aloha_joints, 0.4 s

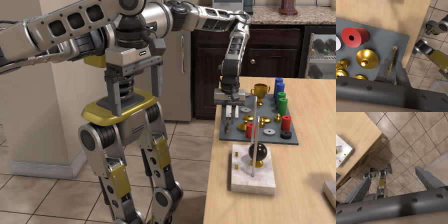R joints 115 66 -90 105 -74 109 -138, 394 -320 366, 0 0 -100, 0 -100 0, 110. L joints 65 67 -100 129 -120 72 8, 289 243 50, 0 0 -100, -86 -50 0, 19. Torso joints 465. Camera 886 -790 668, -59 68 -44, 76 65 -3
[1.130, 1.161, -1.738, 2.252, -2.089, 1.257, 0.146, 0.17, 1.999, 1.147, -1.571, 1.825, -1.292, 1.900, -2.417, 1.00, 0.465]

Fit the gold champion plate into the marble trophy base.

[1.104, 1.151, -1.748, 2.226, -2.116, 1.228, 0.144, 0.17, 1.999, 1.147, -1.571, 1.825, -1.292, 1.900, -2.417, 1.00, 0.465]
